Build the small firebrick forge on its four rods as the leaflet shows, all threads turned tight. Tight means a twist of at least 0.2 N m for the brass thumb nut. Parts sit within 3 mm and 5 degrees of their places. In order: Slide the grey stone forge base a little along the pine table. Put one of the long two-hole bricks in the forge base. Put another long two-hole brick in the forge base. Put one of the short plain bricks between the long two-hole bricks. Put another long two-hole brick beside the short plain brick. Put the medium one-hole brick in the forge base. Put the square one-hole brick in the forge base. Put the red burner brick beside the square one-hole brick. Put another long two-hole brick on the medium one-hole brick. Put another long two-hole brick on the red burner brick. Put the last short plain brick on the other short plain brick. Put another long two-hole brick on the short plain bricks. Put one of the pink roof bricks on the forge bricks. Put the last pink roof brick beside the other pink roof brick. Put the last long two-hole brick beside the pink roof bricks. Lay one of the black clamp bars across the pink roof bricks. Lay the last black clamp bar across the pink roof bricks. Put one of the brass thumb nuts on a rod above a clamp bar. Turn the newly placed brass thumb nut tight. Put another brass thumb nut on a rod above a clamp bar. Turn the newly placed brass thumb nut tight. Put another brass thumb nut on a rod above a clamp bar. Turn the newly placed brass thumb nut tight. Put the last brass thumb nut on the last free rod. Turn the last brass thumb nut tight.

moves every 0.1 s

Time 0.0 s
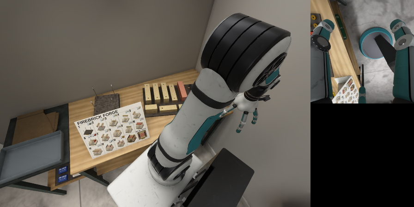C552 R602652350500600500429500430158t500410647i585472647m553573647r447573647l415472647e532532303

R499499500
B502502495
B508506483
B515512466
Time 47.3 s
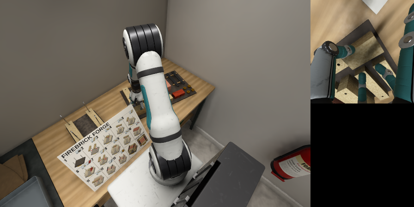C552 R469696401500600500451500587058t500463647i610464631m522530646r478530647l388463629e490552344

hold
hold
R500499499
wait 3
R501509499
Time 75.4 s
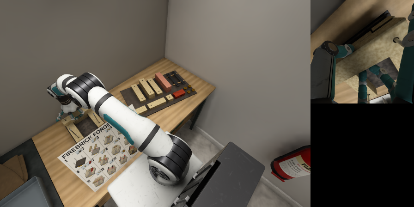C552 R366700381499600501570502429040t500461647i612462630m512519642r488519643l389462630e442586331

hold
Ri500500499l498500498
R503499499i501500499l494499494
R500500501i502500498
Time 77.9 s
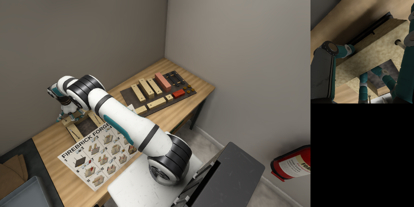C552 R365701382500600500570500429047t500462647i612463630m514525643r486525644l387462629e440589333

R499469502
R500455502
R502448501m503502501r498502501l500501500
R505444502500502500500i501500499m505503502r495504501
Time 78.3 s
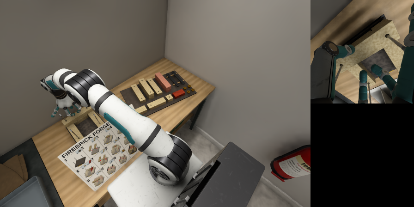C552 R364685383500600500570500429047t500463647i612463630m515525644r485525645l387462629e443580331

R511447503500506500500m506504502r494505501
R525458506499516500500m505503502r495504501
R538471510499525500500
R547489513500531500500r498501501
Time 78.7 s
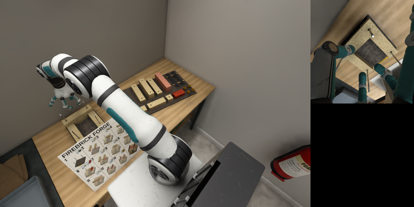C552 R374667385499600500553500415056t500463647i612463629m521529646r480529646l387463629e451566330

R550503513500533499500m501501501
R551511513499534499500
R550513514500534500500
R550513514500534500500
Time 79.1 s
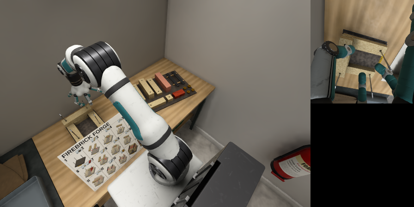C552 R392670390500600500512500401058t500463647i612463629m522530647r478530647l387463629e461558332

R551513513500534499500
R551513513500534499500
R551513513500534500500
R551512514500534500500
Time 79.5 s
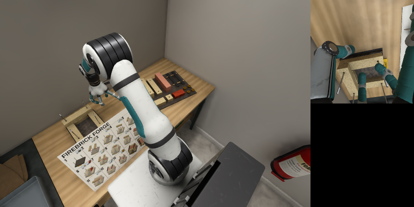C552 R415677397500600500456500410058t500463647i612463629m522530647r478530647l387463629e469553335

R550512514500534499500
R550513513500534499500
R550513513500534500500
R550513513500533500500
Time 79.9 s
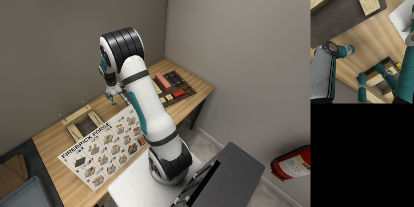C552 R436682403499600500418499443058t500463647i612463629m522530647r478530647l387463629e478552339

R550513513500533499500
R550513513500534499500
R550513513501534499500
R550513513501534500500
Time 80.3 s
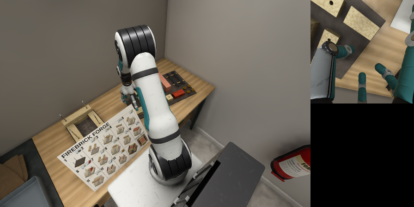C552 R458688408500600500400500490058t500463647i612463629m522530647r478530647l387463629e486552344

R550513513500534500500
R550513513500534500500
R550513513500534499500
R550513513500534499500
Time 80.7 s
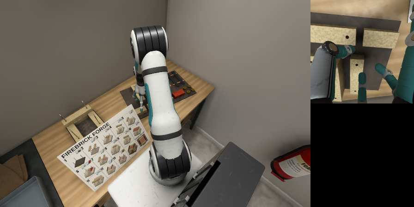C552 R476694413499600500406499534058t500463647i612463629m522530647r478530647l387463629e495555349

R550513513500533499500
R549513513501533500500
R547512512501532500500
R537514509500525499500
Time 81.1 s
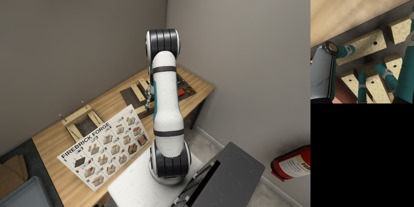C552 R499700420499600500439500579058t500463647i612463629m522530647r478530647l387463629e505559355

R524514505500517499500
R511509502
R503502500501502500500
hold
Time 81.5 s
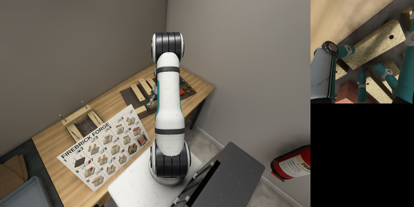C552 R506705422500600500451500587058t500463647i612463629m522530647r478530647l387463629e508563357

R500498498500500500500
hold
hold
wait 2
R499499499
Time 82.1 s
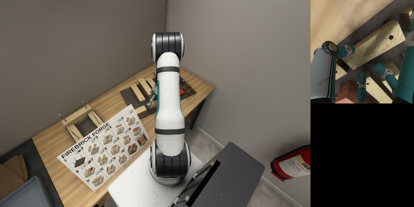C552 R506704422500600500451500587058t500463647i612463629m522530647r478530647l387463629e508563357

R498499498
hold
hold
hold
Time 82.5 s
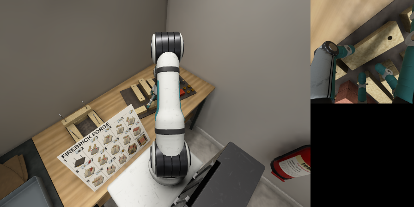C552 R505704421500600500451500587058t500463647i612463629m522530647r478530647l387463629e508562357

R500508499
R500518499
R500521499
R501517498
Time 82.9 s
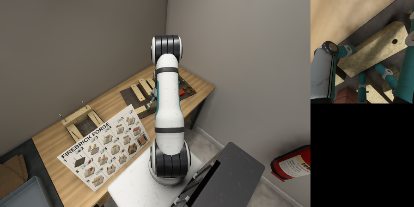C552 R505712421500600500451500587058t500463647i612463629m522530647r478530647l387463629e507567360

R501509498
R500502499
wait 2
Rt500503500m498498500r501499500
Rt500506500m497495500r503496500
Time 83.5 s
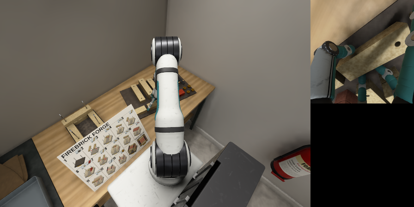C552 R505713421500600500451500587057t500464647i612463629m522530647r478530647l387463629e507568361

Rt500506500m497495500
Rt500506499m499499499r503496500
Rt500508497i499501501m496494497r503495498l501501501
Rt500520490i497502503m489485492r510486493l505502504
Rt500529483i494502505m484477487r515478487l506502505
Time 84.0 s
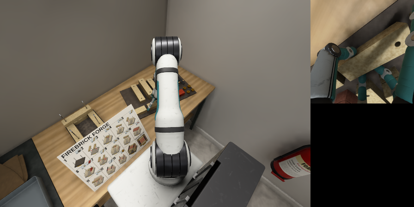C552 R505713421500600500451500587051t500468647i612463629m520528647r480528647l388463629e507568361

Rt500530483i494502505m484476487r515478487l506502505
Rt500530482i494502505m484475485r516476486l506502505
Rt500531482i494502505m484474485r516475486l506502505
Ri494502504l506502504
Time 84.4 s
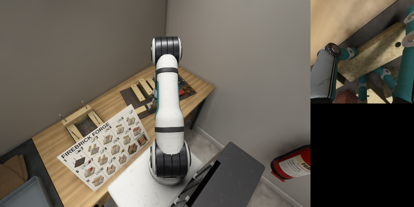C552 R505713421500600500451500587047t500470646i605466636m518527646r482527646l396466636e507568361

Ri494502504l506502504
Ri508498493m485474485r515476486l492498493
Ri511497491l489497491
hold
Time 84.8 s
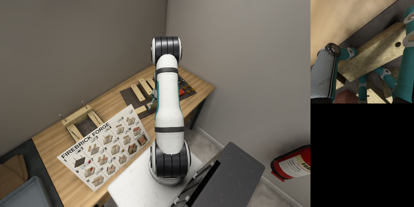C552 R505713421500600500451500587047t500470646i607465633m518527646r482527646l393465634e507568361

hold
hold
hold
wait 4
R500484499
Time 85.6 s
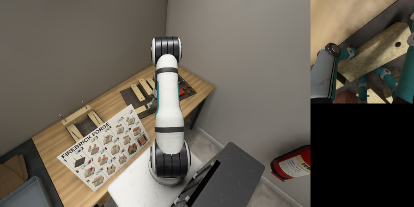C552 R505713421500600500451500587047t500470646i612464629m518527646r482527646l389464630e507568361

R499469498
R495456496500498500500
R488451493500495500500
R477453489500491500500
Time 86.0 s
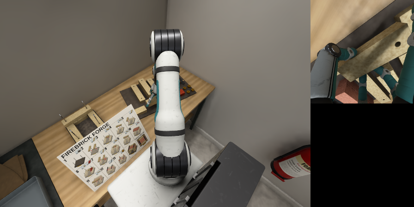C552 R503697420500600500449500586047t500470646i612464629m518527646r482527646l389464630e506557353

R467461484500488500500
R459472480500485500500
R455480478500483500500
R453485477499483500500
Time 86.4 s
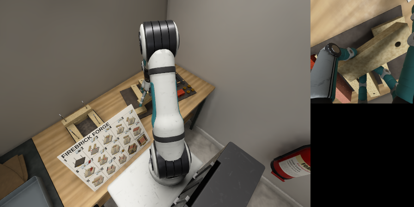C552 R486685413500600501432500573047t500470646i612464629m518527646r482527646l389464630e499548343

R452486477499483500500
R452487477500482501500
R453487477500482501500
R454487477499482500500
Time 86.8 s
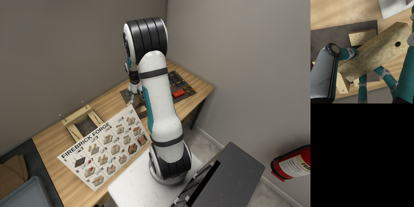C552 R466679403500600501415500553047t500470646i612464629m518527646r482527646l389464630e491544336

R453486478499482500500
R452487478500482501500
R453487477500483501500
R453487477499483501500
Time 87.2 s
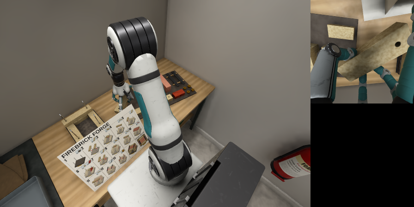C552 R445674394501600501404500529047t500470646i612464629m518527646r482527646l389464630e484542329

R453487478499482501500
R453487478500482501500
R453487477500482500500
R454487477499483500500
